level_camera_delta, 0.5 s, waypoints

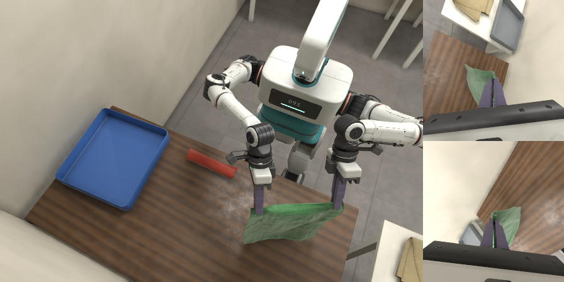R 126 941 276, 3 83 -56, -3 56 83, 4. L 366 929 287, 3 83 -56, 4 -56 -83, 4. Base. Camera 1371, -2 87 48, 100 2 0

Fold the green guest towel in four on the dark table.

R499522529506500500496 L499522529506500501502 B500500500
